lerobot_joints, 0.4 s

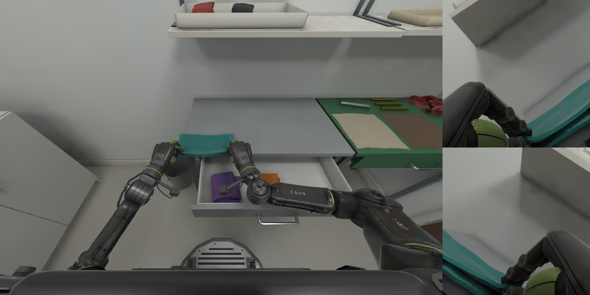R joints 42 37 -83 118 -42 -63 92, 489 -36 805, 74 22 -64, 62 18 77, 0, tips 15 37 125, 24 49 125, 8 51 127, -10 43 56, -22 42 51. L joints -8 29 -14 122 -6 -21 31, 486 175 802, 74 -20 -65, -62 18 -76, 0, tips 15 -38 126, 25 -48 125, 7 -52 126, -10 -43 56, -22 -41 51. Torso joints 315. Base. Head 0 50. Camera 98 0 1279, 64 0 -76, 0 -100 0
{"right_j1.pos": 41.9, "right_j2.pos": 37.4, "right_j3.pos": -83.2, "right_j4.pos": 118.2, "right_j5.pos": -42.3, "right_j6.pos": -63.1, "right_j7.pos": 91.7, "right_grip.pos": 0, "right_thumb_x.pos": 15.1, "right_thumb_y.pos": 37.4, "right_thumb_z.pos": 125.3, "right_index_x.pos": 23.9, "right_index_y.pos": 48.8, "right_index_z.pos": 125.3, "right_middle_x.pos": 7.6, "right_middle_y.pos": 51.5, "right_middle_z.pos": 126.9, "right_ring_x.pos": -10.1, "right_ring_y.pos": 43.2, "right_ring_z.pos": 55.7, "right_little_x.pos": -21.9, "right_little_y.pos": 41.9, "right_little_z.pos": 50.6, "left_j1.pos": -7.9, "left_j2.pos": 29.1, "left_j3.pos": -13.9, "left_j4.pos": 122.1, "left_j5.pos": -6.0, "left_j6.pos": -20.7, "left_j7.pos": 31.2, "left_grip.pos": 0, "left_thumb_x.pos": 15.1, "left_thumb_y.pos": -38.1, "left_thumb_z.pos": 125.9, "left_index_x.pos": 25.0, "left_index_y.pos": -48.2, "left_index_z.pos": 125.1, "left_middle_x.pos": 6.7, "left_middle_y.pos": -51.7, "left_middle_z.pos": 126.5, "left_ring_x.pos": -10.1, "left_ring_y.pos": -43.3, "left_ring_z.pos": 55.8, "left_little_x.pos": -21.7, "left_little_y.pos": -41.3, "left_little_z.pos": 50.7, "t1.pos": 314.8, "forward.pos": 0.0, "left.pos": 0.0, "turn_left.pos": 0.0, "pan.pos": 0.0, "tilt.pos": 49.9}

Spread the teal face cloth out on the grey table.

{"right_j1.pos": 40.9, "right_j2.pos": 37.3, "right_j3.pos": -83.4, "right_j4.pos": 117.8, "right_j5.pos": -43.8, "right_j6.pos": -63.1, "right_j7.pos": 92.3, "right_grip.pos": 0, "right_thumb_x.pos": 16.9, "right_thumb_y.pos": 56.6, "right_thumb_z.pos": 118.5, "right_index_x.pos": 21.6, "right_index_y.pos": 41.2, "right_index_z.pos": 121.7, "right_middle_x.pos": 5.7, "right_middle_y.pos": 41.7, "right_middle_z.pos": 121.8, "right_ring_x.pos": -10.7, "right_ring_y.pos": 42.8, "right_ring_z.pos": 55.2, "right_little_x.pos": -21.4, "right_little_y.pos": 41.9, "right_little_z.pos": 50.6, "left_j1.pos": -8.8, "left_j2.pos": 28.6, "left_j3.pos": -13.7, "left_j4.pos": 121.5, "left_j5.pos": -6.6, "left_j6.pos": -19.5, "left_j7.pos": 31.1, "left_grip.pos": 0, "left_thumb_x.pos": 16.8, "left_thumb_y.pos": -58.4, "left_thumb_z.pos": 119.0, "left_index_x.pos": 21.8, "left_index_y.pos": -40.4, "left_index_z.pos": 122.1, "left_middle_x.pos": 5.6, "left_middle_y.pos": -42.5, "left_middle_z.pos": 121.7, "left_ring_x.pos": -10.2, "left_ring_y.pos": -43.6, "left_ring_z.pos": 55.6, "left_little_x.pos": -20.9, "left_little_y.pos": -40.5, "left_little_z.pos": 51.2, "t1.pos": 314.8, "forward.pos": 0.0, "left.pos": -0.3, "turn_left.pos": 0.0, "pan.pos": 0.0, "tilt.pos": 49.8}
